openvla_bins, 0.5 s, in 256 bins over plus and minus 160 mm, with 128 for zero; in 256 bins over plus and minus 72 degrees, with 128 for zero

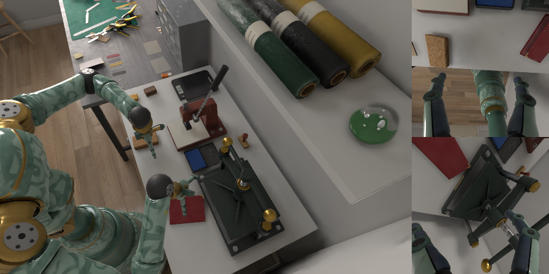R -35 165 745, 45 24 86, 30 -95 11, 83, tips 0 -73 79, 0 37 97. L -204 31 898, 0 54 84, 40 77 -49, 83, tips 0 50 96, 0 -49 97. Camera 967, 0 -54 -84

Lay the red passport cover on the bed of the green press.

95 137 196 77 88 122 232 128 135 135 128 113 126 128 128 128 128 128 128 255 128 128 128 128 128 128
